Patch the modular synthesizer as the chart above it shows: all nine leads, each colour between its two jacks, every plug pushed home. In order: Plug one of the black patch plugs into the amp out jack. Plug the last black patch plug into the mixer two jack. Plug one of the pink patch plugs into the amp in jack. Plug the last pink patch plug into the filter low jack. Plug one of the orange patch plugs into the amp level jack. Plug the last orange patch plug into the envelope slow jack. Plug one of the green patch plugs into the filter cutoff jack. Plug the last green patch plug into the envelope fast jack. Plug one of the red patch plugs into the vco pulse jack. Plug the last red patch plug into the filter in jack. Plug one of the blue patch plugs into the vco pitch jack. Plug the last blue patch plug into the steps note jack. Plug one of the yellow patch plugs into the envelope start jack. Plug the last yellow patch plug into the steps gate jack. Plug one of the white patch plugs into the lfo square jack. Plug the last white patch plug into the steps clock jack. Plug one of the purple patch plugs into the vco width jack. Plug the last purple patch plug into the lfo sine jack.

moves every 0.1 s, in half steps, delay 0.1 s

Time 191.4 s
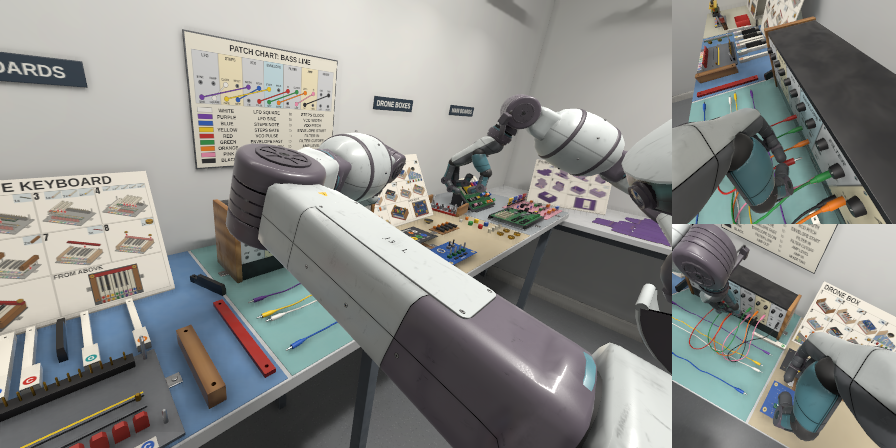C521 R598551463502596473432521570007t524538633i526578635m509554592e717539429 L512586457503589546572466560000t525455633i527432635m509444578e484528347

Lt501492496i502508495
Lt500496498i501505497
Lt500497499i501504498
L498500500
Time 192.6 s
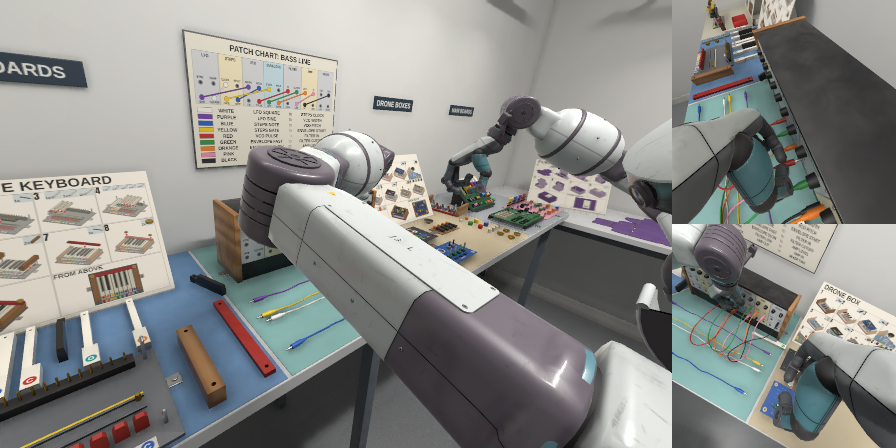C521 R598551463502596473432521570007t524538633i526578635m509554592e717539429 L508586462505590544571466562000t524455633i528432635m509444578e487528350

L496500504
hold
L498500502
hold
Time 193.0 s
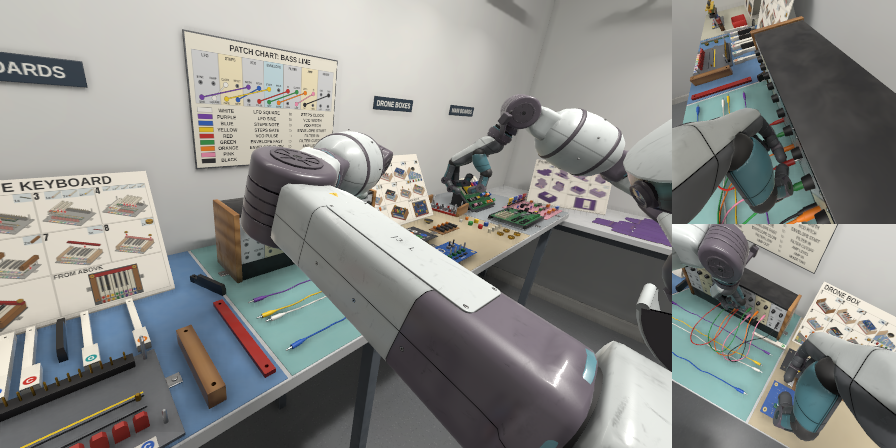C521 R598551463502596473432521570007t524538633i526578635m509554592e717539429 L507586463505590544571466562000t524455633i528432635m509444578e488529351

Lt501496498i500505497
Lt502495497i501506496
Lt501496498i501505497
Lt501495498
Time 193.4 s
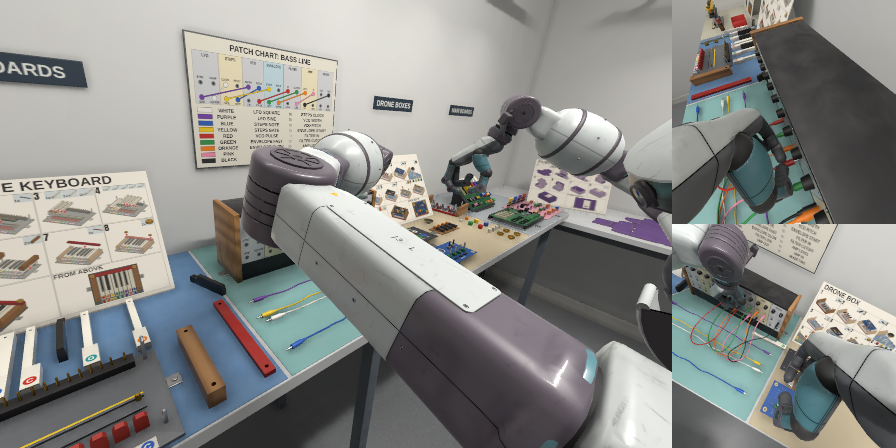C521 R598551463502596473432521570007t524538633i526578635m509554592e717539429 L507586463505590544571466562000t524455633i527432635m509444578e488529351

Lt502491496i502508495m500500501
L498500502t503485493i503514491m500500502
L496500504t502486494i502513492m500500501
Lt503484492i503516490
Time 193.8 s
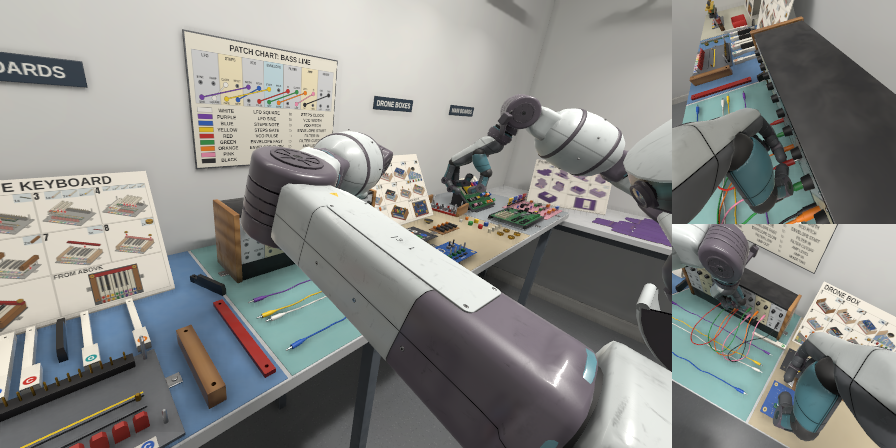C521 R598551463502596473432521570007t524538633i526578635m509554592e717539429 L507586463505590544571466562000t524455633i528432635m509444579e488529351

L494500502t503481490i504519488
L494500502t504479488i505521485m500500499
L494500504t504476486i505523483
Lt505474483i506525480
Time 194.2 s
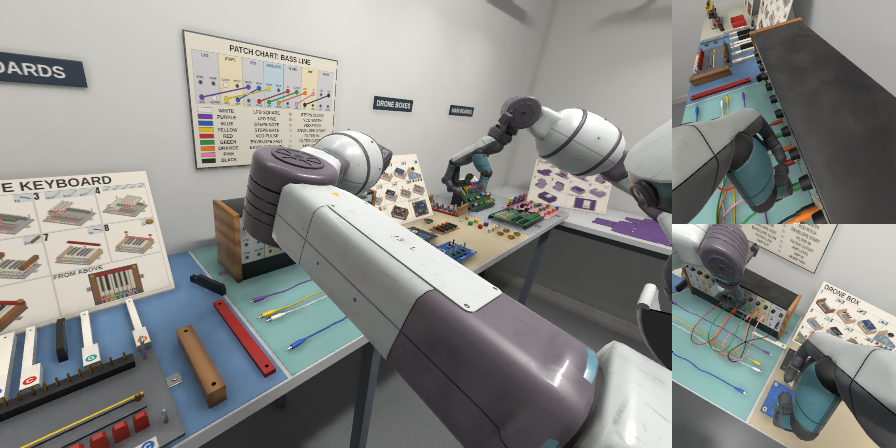C521 R598551463502596473432521570007t524538633i526578635m509554592e717539429 L506586464505590544571466562000t524454633i527432636m509444579e488529351

hold
L494502502
Lt505474484
L494500504
L492502504
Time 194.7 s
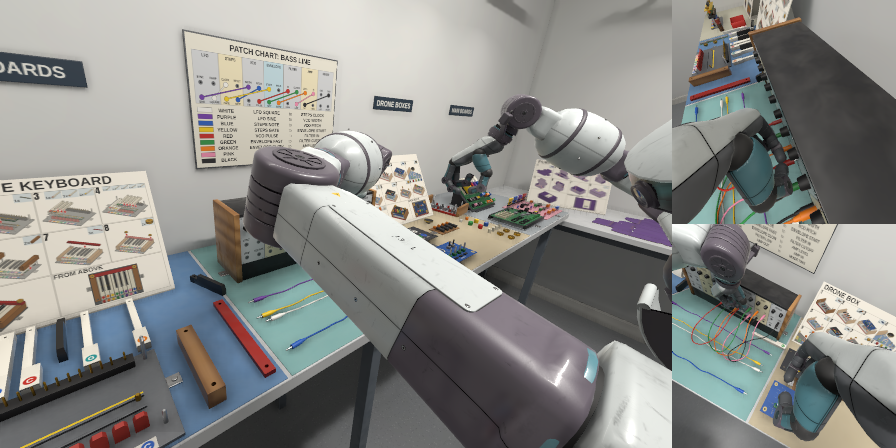C521 R598551463502596473432521570007t524538633i526578635m509554592e717539429 L506586464505590544571466562000t524454633i528432636m509444579e488529351

L490502507
L489502509
L487502511
L487502511
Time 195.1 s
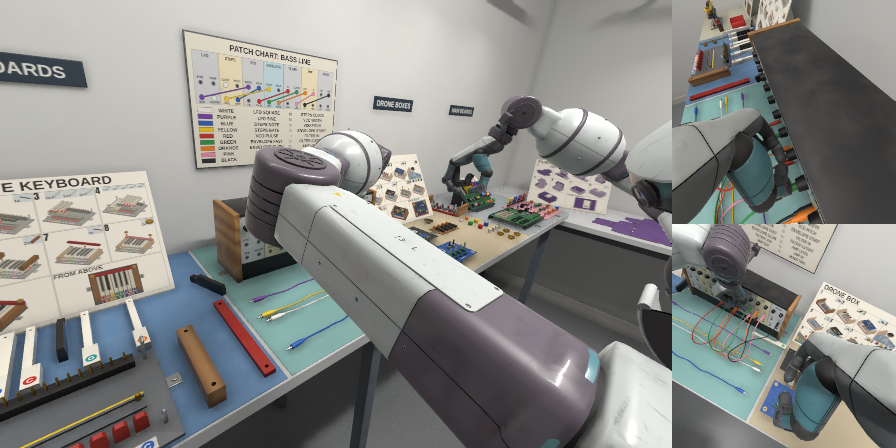C521 R598551463502596473432521570007t524538633i526578635m509554592e717539429 L506586465505590544571466562000t523454633i527432636m509444579e489529351

L487502513
L485502513
L483504513
L481504515500498500500
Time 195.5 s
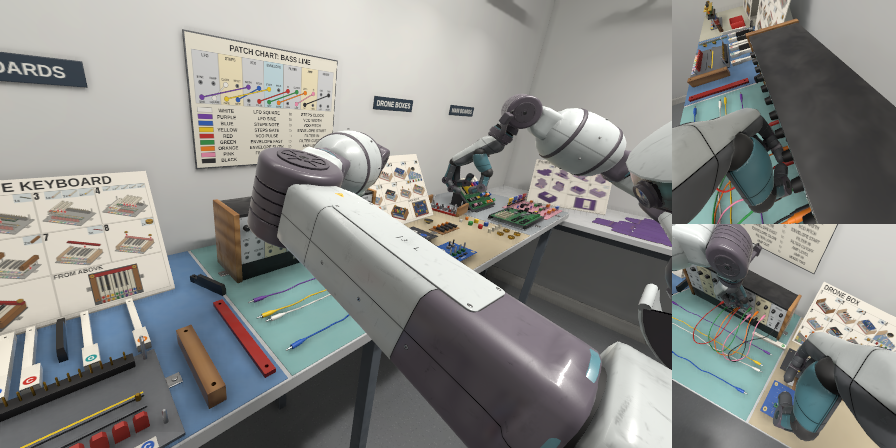C521 R598551462502596473432521570007t524538633i526578635m509554592e717539429 L505586466505590544571466562000t523454632i527432636m509444579e489529352

hold
hold
Lt508476485i506524482
L489504509t504488494i503513493
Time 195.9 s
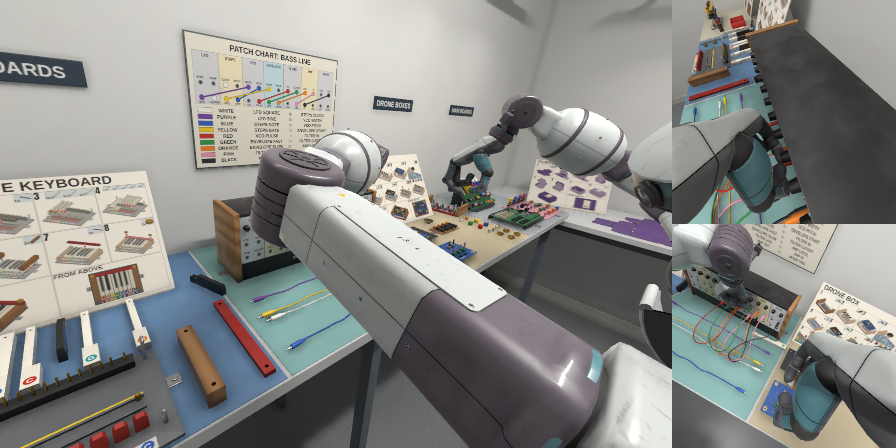C521 R598551462502596473432521570007t524538633i526578635m509554592e717539429 L505585466505590544571466562000t521453632i527432636m509444579e490530353

L492502506t501500500i500501500
L496502504t500501500i498500500e502492500
L500502500i497499499
L504502498t501501500i499499499
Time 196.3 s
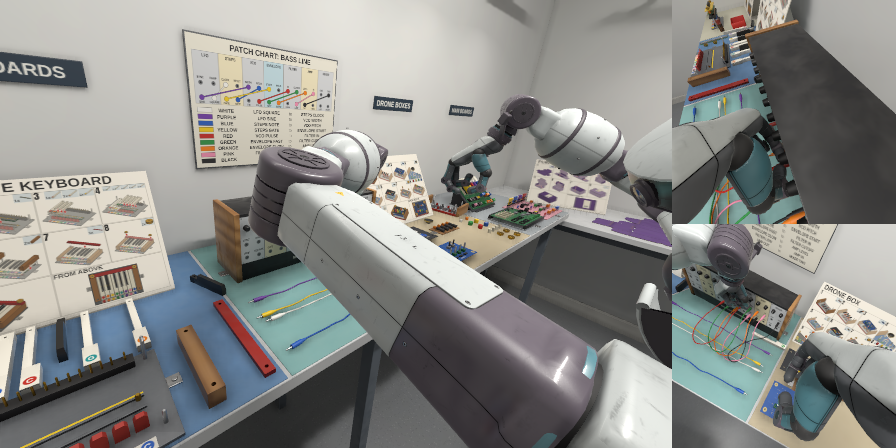C521 R598551463502596473432521570007t524538633i526578635m509554592e717539429 L504585467505590544570466562000t520455632i528431636m509444579e490529353

L504498496t501501500i500498500
L501480490t500505500i499494500m500500501
L503460478t501509500i498490499m500501507
L519446453496500502500t502506501i499493500
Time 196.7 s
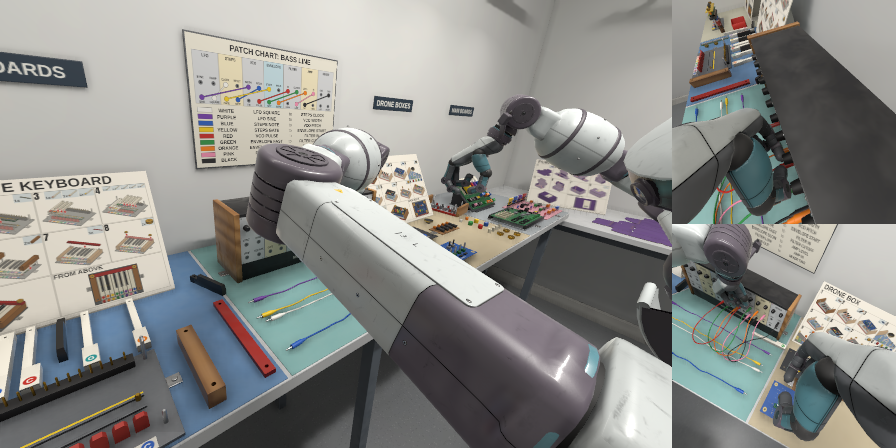C521 R598551463502596473432521570007t524538633i526578635m509554592e717538429 L505583465505590544570466562003t521458632i527426636m509444579e489528352

L544446431492502506500t503502501i500497500m500500507e486456471
L571454420491510511500m500500507e496436472
L587468421489522513500t501499500m500500506e506424474
L583484441491536513500m500500504e505442478
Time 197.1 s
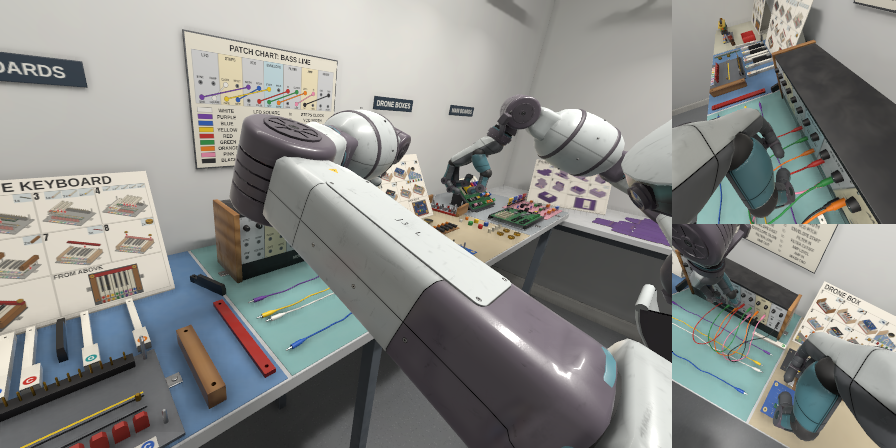C521 R598551463502596473432521570007t524538633i526578635m509554592e717539429 L515573451502592540575472560009t524462633i526421636m509445590e486519346

L568502464493548510500e499470484
L557514482494554508500e493488486
L552516493496556506500m500500501e491492487
L552516495498556506500e485508489
